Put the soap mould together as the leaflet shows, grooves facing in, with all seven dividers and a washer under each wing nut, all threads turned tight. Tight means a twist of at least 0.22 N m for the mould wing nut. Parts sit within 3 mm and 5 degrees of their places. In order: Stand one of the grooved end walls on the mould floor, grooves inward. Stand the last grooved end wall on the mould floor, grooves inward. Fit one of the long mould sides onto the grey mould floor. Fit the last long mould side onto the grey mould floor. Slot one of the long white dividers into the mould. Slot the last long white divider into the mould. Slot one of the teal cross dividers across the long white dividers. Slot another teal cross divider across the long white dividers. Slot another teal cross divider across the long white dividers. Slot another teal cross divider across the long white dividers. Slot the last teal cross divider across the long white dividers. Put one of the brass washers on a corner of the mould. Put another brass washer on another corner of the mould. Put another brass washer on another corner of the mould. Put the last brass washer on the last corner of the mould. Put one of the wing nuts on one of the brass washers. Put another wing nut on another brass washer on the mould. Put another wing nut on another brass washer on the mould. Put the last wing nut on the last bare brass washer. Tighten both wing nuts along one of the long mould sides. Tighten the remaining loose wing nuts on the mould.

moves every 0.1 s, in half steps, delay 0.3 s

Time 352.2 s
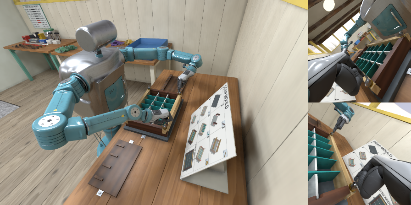C538 R511638377533594510590466528000t521544580i518546624m506544574e413586327 L539637452477594474564534569000t521456580i517449625m506457575e514600522

R486532490i500502501 L517506483i500501500
R493524511 L517500477
R493510522 L512500470
R499500526i500499500 L500498466
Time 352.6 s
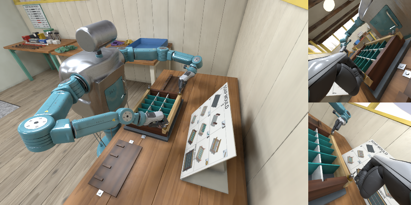C538 R504640371533594510590466528000t521544580i517548625m506544574e405588325 L541642453477594475564535569000t521456580i517453624m506457575e514601520

R506500532 L491498469i499496501
R515498533 L483500477i499495502
R521498526 L477500483i499495502
R526498514e531492508 L474502495
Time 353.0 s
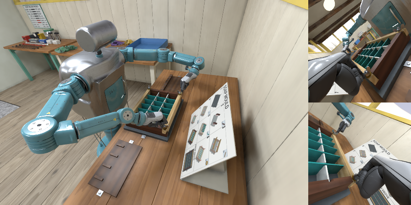C538 R504642375533594510590466528000t521544580i518545624m506544574e407590325 L542641447477594475564534569000t521456580i518457623m506457575e515601514

R529500502i499503501 L475498503i499495502
R525500493 L487482505i499494502
R520498484i499504501 L499470509
R510484488 L513476534
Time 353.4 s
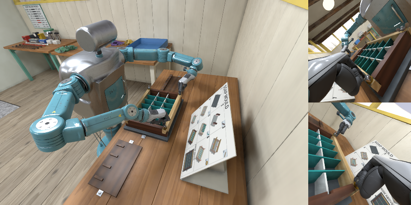C538 R509641379533594510590466528000t521544580i518544623m506544574e413589326 L537641446477594475564534569000t521456580i517452625m506457575e514602518

R496470491i499504501 L519496557i500502500e498492529
R471476475i499504502 L515520546i501503499
R455494459i499505502 L508530516i501503499
R464518467i499503501 L510524492
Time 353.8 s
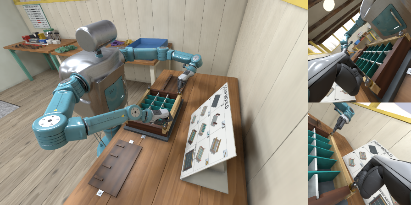C538 R511639377533594510590466528000t521543580i518545623m506544574e414587327 L539638452477594475564534569000t521456580i517449626m506457575e514600522

R487530488 L516508485i500501500
R500526500i500499500 L514500491i499499500
Li499500500
hold
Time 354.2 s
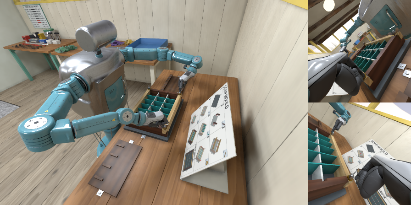C538 R504641371533594510590466528000t521544580i517549625m506544574e405588325 L541642453477594475564535569000t521456580i518452625m506457575e514602520

hold
R499500503 L500500496
R495500510 L503500486i499497501
R493500520 L505498474
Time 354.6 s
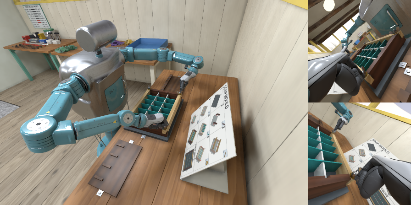C538 R505642371533594510590466528000t521544580i517548625m506544574e406589325 L542642452477594475564534569000t521456580i517454624m506457575e514601518

R498498524 L501498468
R505498530i500499500 L492498469i499496501
R514498531i500499500e527496505 L484500474i499494502
R519498529 L476500481
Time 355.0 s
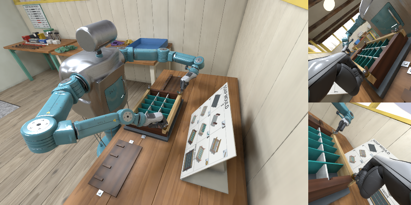C538 R504642374533594510590466528000t521544580i517548625m506544574e406589325 L543642449477594475564534569000t521456580i518455623m506457575e515601514

R527500515i499504501 L474502495
R527500505 L476500505i499495501
R525502493i499508503 L485486506e500488522
R519498482 L496470508
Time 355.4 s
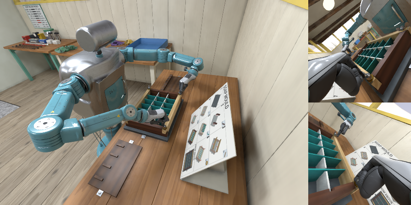C538 R507642379533594510590466528000t521544580i518542622m506544574e412589326 L539642445477594475564534569000t521456580i517452625m506457575e514602516

R510484486i499506502 L512474532i499496501
R499470492 L519494557
R477474479 L518518547i500498501
R455494461 L509530518i500501500
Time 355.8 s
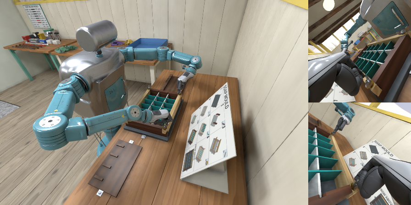C538 R511641377533594510590466528000t521544580i517549625m506544574e414587327 L538638448477594475564534569000t521456580i517452625m506457575e514600520

R461518465i500501500 L508524493
R482532487 L515508484
R495526510 L518502478
R495510521i500502501 L512500470
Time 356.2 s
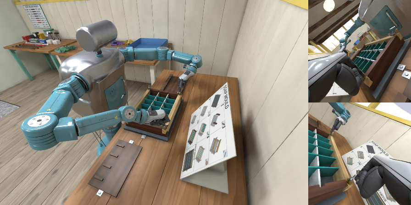C538 R505639371533594510590465528000t521544580i517547624m506544574e405587325 L540642453477594474564534569000t521456580i517452625m506457575e514602521

R499500526i500502501 L503498467
R505498530 L492498469
R514500531i499502501 L484498474
R521500526i499503501e533496507 L478500481e499496513
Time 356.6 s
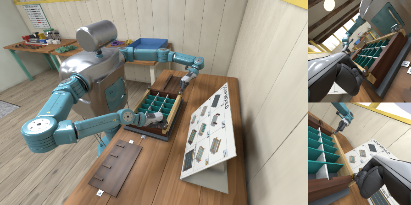C538 R504642374533594510590466528000t521544580i518546624m506544574e406589325 L543642449477594475564534569000t521456580i518456623m506457575e515602514

R526500514i499504501 L474502495i499495502
R527498505 L476500505i499495502
R525500493 L485484506i499495502
R519498482 L496470508i499496501
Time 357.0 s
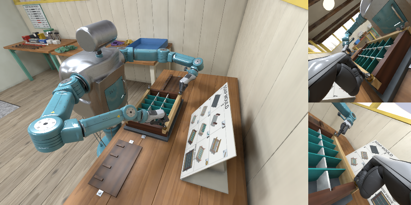C538 R507642379533594510590466528000t521544580i518544623m506544574e412589326 L539642445477594475564534569000t521456580i518454624m506457575e514601516

R510484488 L512474532
R499470492i499506502 L521492556i500498500
R476474477i499506502 L516518548i500502500
R455492459i499506502 L507532519i500503499
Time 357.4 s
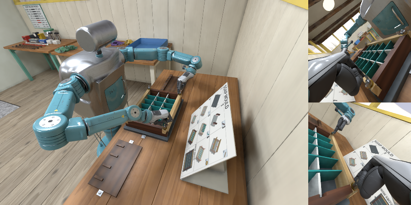C538 R511641377533594510590466528000t521543580i518545624m506544574e414588327 L538638448477594475564534569000t521456580i517449625m506457575e514600520

R461518465i500502501 L508524493i500502500
R485530489i500499500 L517508483i500503499
R495526510i500497499 L517500477i500499500
R495510521 L512500470i500499500e505490462
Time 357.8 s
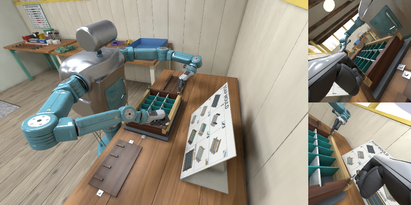C538 R505639371533594510590465528000t521544580i517551625m506544574e405587325 L540642453477594474564534569000t521456580i517452624m506457575e514602521

R497500525 L501498468i500498501
R503498531 L493498471i499495502
R513498534 L484500474i499496502
R521500526e533496507 L478500481
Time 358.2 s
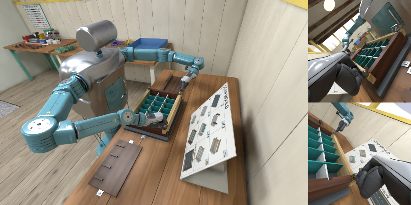C538 R504642374533594510590466528000t521544580i517548624m506544574e406589325 L542642449477594475564534569000t521456580i518456623m506457575e515601514

R526500514 L474500495i499496501
R529498504 L476498505
R525500493 L485486506
R519498482i499504501 L498472505i500498501
